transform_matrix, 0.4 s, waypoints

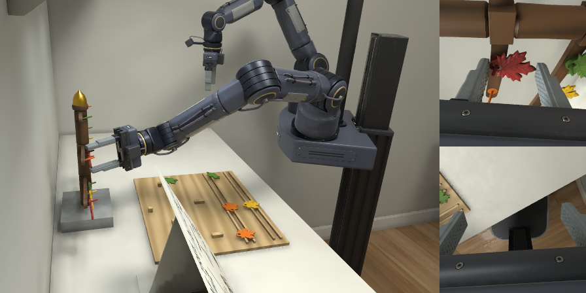R 446 3 286, 0 0 -100, 0 -100 0, 110. L 661 562 188, 70 71 -11, -10 -5 -99, 53. Base. Camera 252 1440 591, 9 -93 -36, -99 -12 6
right matrix: 1.000 -0.001 -0.001 0.446 -0.001 -1.000 -0.002 0.003 -0.001 0.002 -1.000 0.286; gripper: 0.110
left matrix: 0.707 -0.102 0.700 0.661 -0.707 -0.051 0.706 0.562 -0.036 -0.993 -0.108 0.188; gripper: 0.053
base: 0.000 0.000 0.000

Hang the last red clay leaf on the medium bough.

right matrix: 1.000 -0.001 0.000 0.446 -0.001 -1.000 -0.002 0.003 0.000 0.002 -1.000 0.286
left matrix: 0.706 -0.102 0.700 0.661 -0.707 -0.051 0.706 0.561 -0.036 -0.993 -0.108 0.188; gripper: 0.063
